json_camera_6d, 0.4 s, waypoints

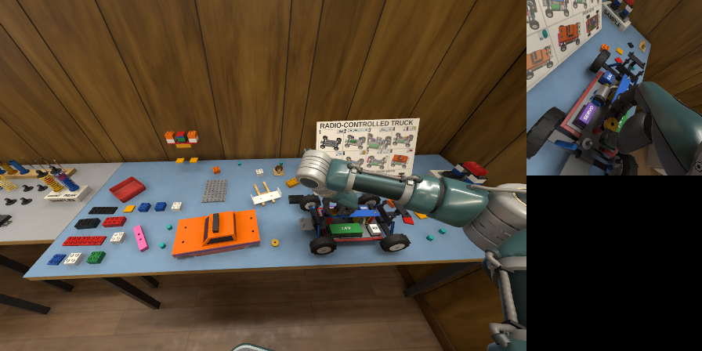R 225 111 558, 3 73 68, 100 -8 5, 16, tips 15 29 124, 24 59 125, 6 61 125, -10 43 56, -22 42 51. Base. Camera 1392, 0 -74 -67
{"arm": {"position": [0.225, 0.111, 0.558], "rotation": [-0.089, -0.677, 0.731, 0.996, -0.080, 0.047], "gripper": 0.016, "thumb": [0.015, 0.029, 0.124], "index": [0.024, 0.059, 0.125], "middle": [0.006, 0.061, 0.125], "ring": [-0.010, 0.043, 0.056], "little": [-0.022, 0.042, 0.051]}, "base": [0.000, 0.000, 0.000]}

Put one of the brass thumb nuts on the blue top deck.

{"arm": {"position": [0.224, 0.110, 0.557], "rotation": [0.283, -0.650, 0.705, 0.959, 0.166, -0.232], "gripper": 0.001, "thumb": [0.019, 0.045, 0.120], "index": [0.021, 0.050, 0.122], "middle": [0.006, 0.051, 0.120], "ring": [-0.011, 0.042, 0.056], "little": [-0.021, 0.041, 0.052]}, "base": [0.000, 0.000, 0.001]}
